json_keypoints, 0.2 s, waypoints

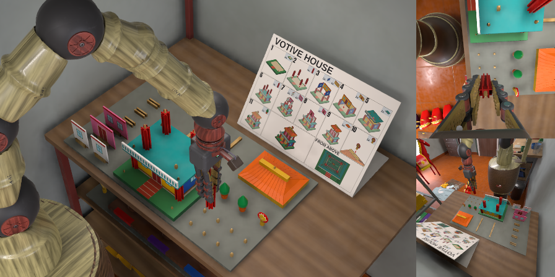R 451 -180 190, 0 -1 -100, 100 -7 0, 21. Base. Camera -306 -777 1461, 52 41 -75, 62 -78 0
{"arm": {"points": [451.2, -179.4, 310.5, 430.3, -179.0, 190.5, 471.7, -181.8, 190.5]}, "base": [0.0, 0.0, 0.000]}

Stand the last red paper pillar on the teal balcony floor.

{"arm": {"points": [470.1, -118.0, 325.2, 450.5, -116.4, 205.3, 489.0, -118.9, 205.2]}, "base": [0.2, 0.1, 0.000]}
